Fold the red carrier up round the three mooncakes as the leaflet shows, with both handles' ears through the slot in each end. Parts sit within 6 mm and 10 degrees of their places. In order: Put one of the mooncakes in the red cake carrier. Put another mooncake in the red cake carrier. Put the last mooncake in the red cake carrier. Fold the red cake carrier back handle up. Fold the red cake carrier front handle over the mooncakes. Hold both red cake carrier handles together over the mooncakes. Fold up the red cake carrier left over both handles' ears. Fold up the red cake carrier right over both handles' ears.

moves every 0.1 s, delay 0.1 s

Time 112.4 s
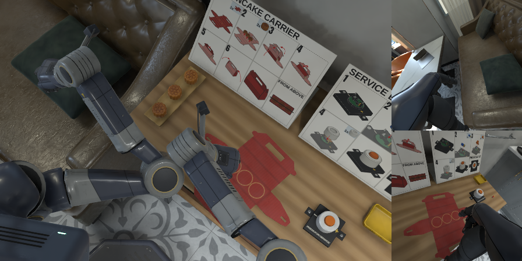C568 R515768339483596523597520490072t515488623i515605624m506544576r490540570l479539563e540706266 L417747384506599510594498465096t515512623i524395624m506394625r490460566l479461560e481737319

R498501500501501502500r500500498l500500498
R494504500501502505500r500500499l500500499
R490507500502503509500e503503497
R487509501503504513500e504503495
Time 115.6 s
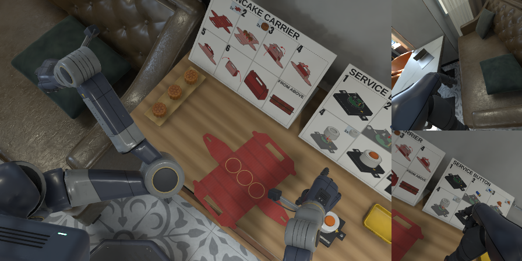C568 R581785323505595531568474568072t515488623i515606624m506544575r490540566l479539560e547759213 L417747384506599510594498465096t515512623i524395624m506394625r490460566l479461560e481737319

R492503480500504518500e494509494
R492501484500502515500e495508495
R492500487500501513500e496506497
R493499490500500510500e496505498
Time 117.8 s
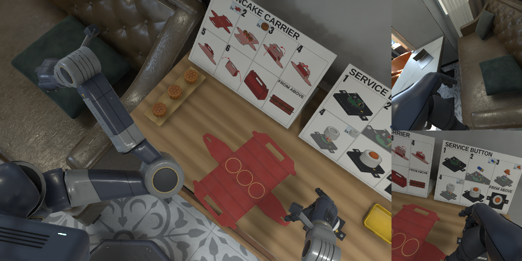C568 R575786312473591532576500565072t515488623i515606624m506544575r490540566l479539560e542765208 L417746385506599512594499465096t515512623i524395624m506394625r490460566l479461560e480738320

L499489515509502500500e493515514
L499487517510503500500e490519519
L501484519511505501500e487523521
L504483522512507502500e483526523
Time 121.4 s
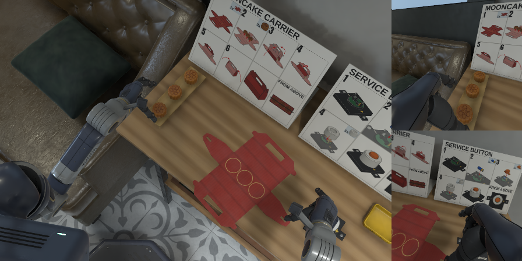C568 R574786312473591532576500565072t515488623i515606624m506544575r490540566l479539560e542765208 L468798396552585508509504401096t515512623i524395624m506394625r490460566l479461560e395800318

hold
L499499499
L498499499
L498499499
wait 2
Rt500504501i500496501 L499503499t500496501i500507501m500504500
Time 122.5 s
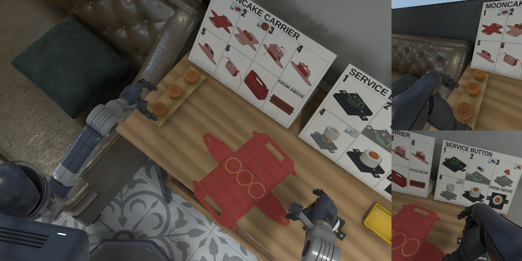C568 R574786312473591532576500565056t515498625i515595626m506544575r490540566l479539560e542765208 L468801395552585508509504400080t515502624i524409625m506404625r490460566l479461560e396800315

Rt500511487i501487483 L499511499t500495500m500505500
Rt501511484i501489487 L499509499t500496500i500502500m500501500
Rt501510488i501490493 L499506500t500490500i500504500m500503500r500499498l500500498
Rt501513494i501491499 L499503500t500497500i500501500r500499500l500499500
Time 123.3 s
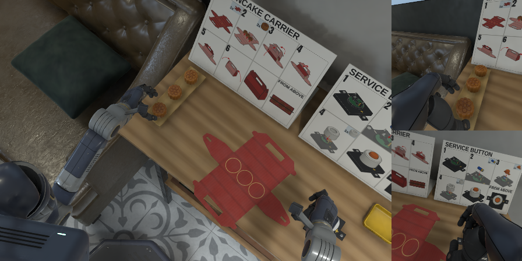C568 R574786312473591532576500565017t517524607i517569608m506544575r490540566l479539560e542765208 L468807395552585509509504401065t515493624i524413626m506413625r490459566l479461560e399801310

Rt500502500
L499500500
Rt500499500i500498500 L501506501
Rt500502499i501495498m500500498r500500499l500500499 L502512501
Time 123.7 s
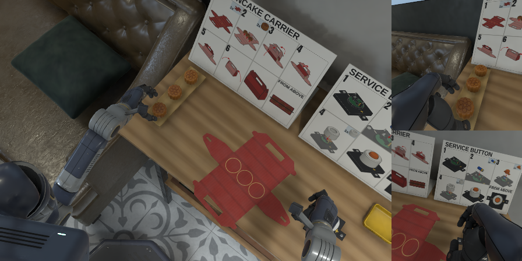C568 R574786312473591532576500565016t517525607i517568608m506544574r490540566l479539560e542765208 L468807395552585509509505401066t515494624i524413626m506413625r490460566l479461560e399802309

Rt500501499i500498499m500500499r499500500l501500500 L504513501
Rt501502500i500502500m500500501r500500501l501500500 L505511501
Rm500500501r500500501 L506511500
L505510500
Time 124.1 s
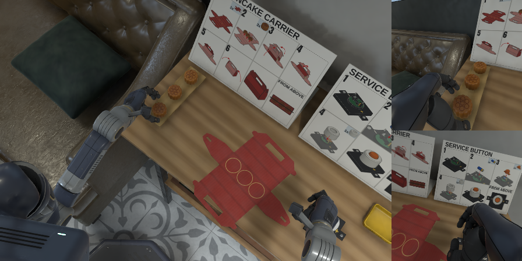C568 R574786312473591532576500565014t517526606i517566607m506543574r490540566l479539559e542765208 L470812396552585508509504400066t515494624i524413626m506413625r490460566l479461560e400802308

L502505500
L500501500
hold
Lt500491500i500508500m501508500
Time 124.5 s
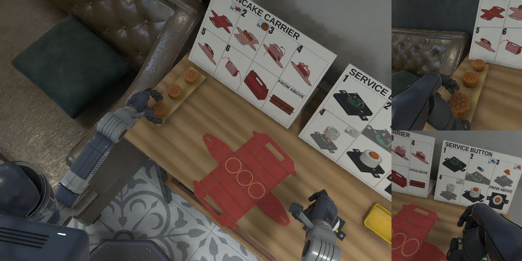C568 R574786312473591532576500565014t518526606i517568607m506544574r490540566l479539559e542765208 L471815396552585509509505401066t515494624i524413626m506413625r490460566l479461560e400802308

Lt500487500i500512500m501512500
Lt500488500i500512500m500512500
Lt500490500i500511500m500511500
Lt500499500i500501500m500501500
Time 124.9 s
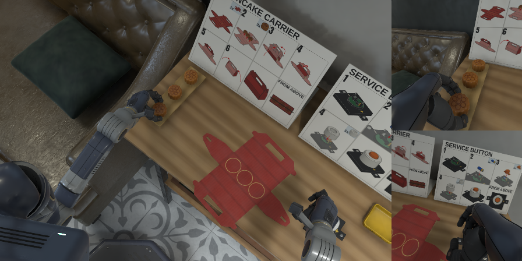C568 R574786312473591532576500565014t518526606i517568607m506544574r490540566l479539559e542765208 L471815396552585509509505401043t515483624i524424626m506424626r490460566l479461560e400802308

Lt500494499i499501499m500501499r500500498l500500498
Lt501489498i499503499m500503498r500500497l501500497
hold
Lt501489498i500507499m500507498r500500497l501499497
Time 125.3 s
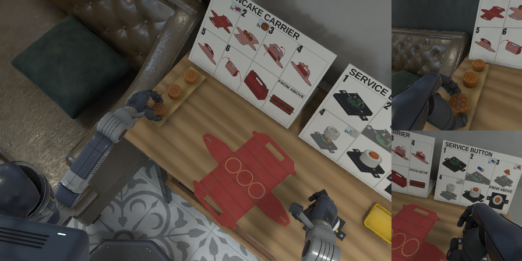C568 R574786312473591532576500565014t518526606i517568607m506544574r490540566l479539559e542765208 L471815396552585509509504401042t515481624i524424625m507424625r490460564l479461557e400802308

Lt500489498r500500497
Li499507499l500500498
Lr500500497l500500498
hold
L499492499r500500497l500499498
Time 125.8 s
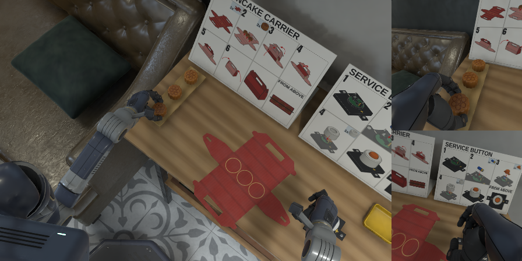C568 R574786312473591532576500565014t518526606i517568607m506544574r490540566l479539559e542765208 L471815396552585509509504401041t515482624i524425625m507425625r491460560l479460554e400802308

L499480499
L504473496
L513473489499501500500t501488498m499506499r499499499l500499498e491494528
L524480480499503500500e496494525
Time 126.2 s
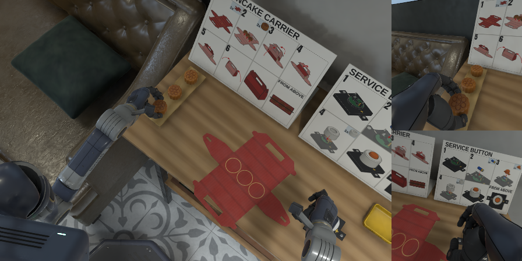C568 R574786312473591532576500565014t518526606i517568607m506544574r490540566l479539559e542765208 L473807395552585508509504400041t515482624i524426625m507425625r491460558l479459552e398801313

L533490472500504500500e503497517
L539498468500505500500m500506499r500499499e507498515
L541500466500505500500e509497518
L540500466500505500500e512495521
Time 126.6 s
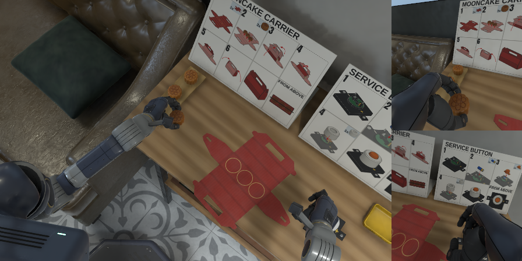C568 R574786312473591532576500564014t518526606i517568607m506544574r490540566l479539559e542765208 L489803382553585504502504400041t515482624i523425625m506425625r490458557l478458551e399799321

L540500467500505499500r500498499e516494523
L540500467500505499500e520492524
L540500467500505500500e525491523
L540500467500505500500e530489521
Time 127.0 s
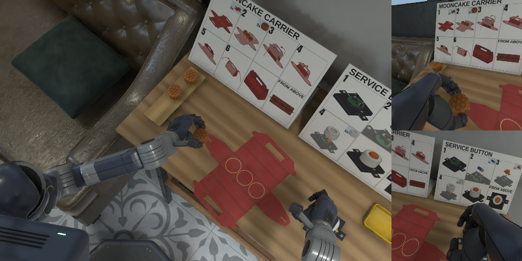C568 R574786312473591532576500565014t518526606i517568607m506544574r490540566l479539559e542765208 L507803367553585501495504400041t515482624i523425625m506425625r490457556l478458551e406797331

L540500467500505500500e532488518
L540500467500505500500e535487515
L540500467500505499500e537487511
L539501467500505499500e537487506
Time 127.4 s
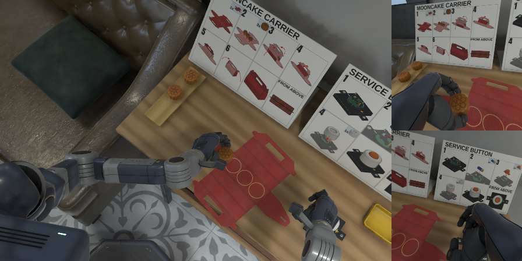C568 R575786312473591532576500564014t518526606i517568607m506544574r490540566l479539559e542765208 L526804352553585497488504401041t515482624i523425625m506425625r490457556l478458551e421791339

L537502468500505500500e536487502
L532506471500504500500e531489497
L524511476e523493494
L517514481e517496493
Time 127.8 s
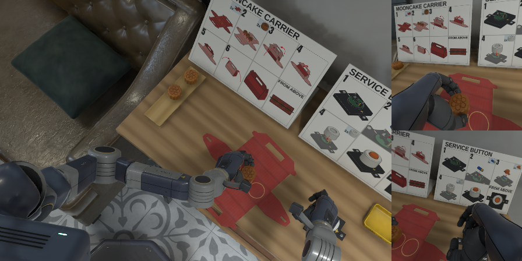C568 R575786312473591532576500565014t518526606i517568607m506544574r490540566l479539559e542765208 L540806340552585494482504402041t515482624i523425625m506425625r490457556l478458551e436786340

L513516484e512497493
L508513489
hold
L499500499
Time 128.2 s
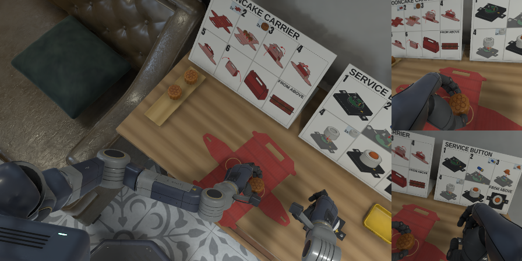C568 R575786312473591532576500565014t518526606i517568607m506544574r490540566l479539559e542765208 L547813333552585494482504402041t515482624i523425625m506425625r490457556l478458551e442785337

hold
hold
L500504498
L502508495
L502509496
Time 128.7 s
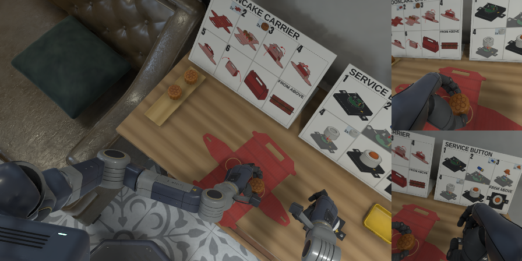C568 R575786312473591532576500565014t518526606i517568607m506544574r490540566l479539559e542765208 L547813332552585494482504402041t515482624i523425625m506425625r490457556l478458551e442785336

L500507498t500491499i500504500m500505499
L499504500t500497500i500502500m500502500
Lt500501500i500499500m500499500
Lt500502500i500498500m500498500
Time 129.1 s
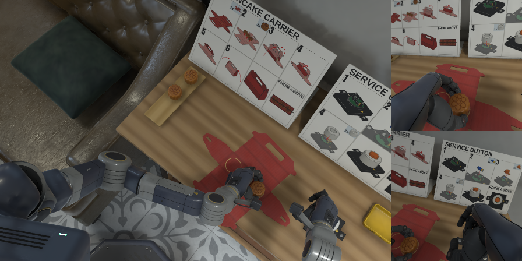C568 R575786312473591532576500565014t518526606i517568607m506544574r490540566l479539559e542765208 L548817331553585494482504402042t515482624i524425626m506425626r490457556l478458551e443785335

Lt500503500i500496500m500496500
Lt500504500i500496500m500495500
Lt500507500i500493500m500493500r500502504l500501504
Lt500505500l500501503
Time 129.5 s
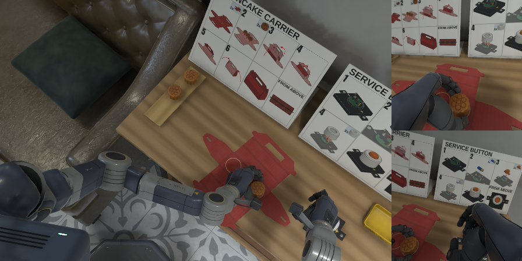C568 R575786312473591532576500565014t518526606i517568607m506544574r490540566l479539559e542765208 L548817331552585494482504402051t515486624i524421626m506420626r490457556l478458551e443785335

Lr500502507l501502505
Lr500501504l500500503
Lr500500504l500500503
Lr500500502l500500503
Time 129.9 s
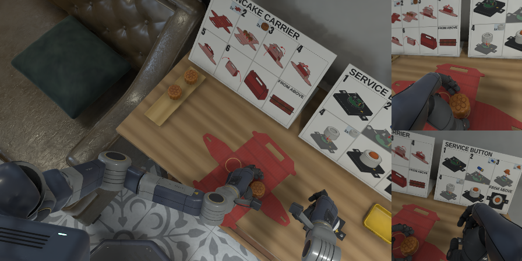C568 R575786312473591532576500565014t518526606i517568607m506544574r490540566l479539559e542765208 L548817331552585494482504402059t515491624i524416626m506416626r490459563l478460556e443785335

Lr500500502l500500502
Lr500500502
Ll501501501
L498497500r500501501l501501501
L493489500
L487479502t500503500i500496500m500496500
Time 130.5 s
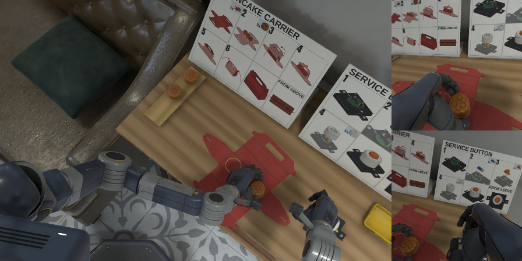C568 R575786312473591532576500565014t518526606i517568607m506544574r490540566l479539559e542765208 L548816331552585494482504402059t515491624i524416626m506416626r490460566l479461559e443785335

L483475506
L479476512500499499500
L474483522500497500500e480505509
L470491532500496500500e474507509
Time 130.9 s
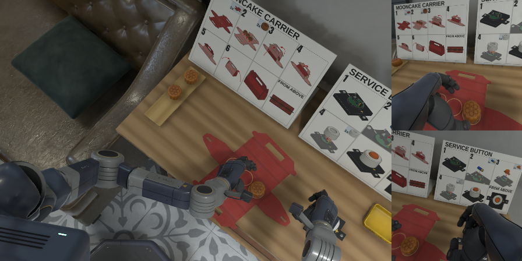C568 R575786312473591532576500565014t518526606i517568607m506544574r490540566l479539559e542765208 L541807334553585494482504402065t515493624i524413626m506413626r490460566l479461559e438787337

L468496536500496500500e469509505
L467497537500496500500e468509502
L468497538500496500500e470508499
L468497538500496500500e472508497
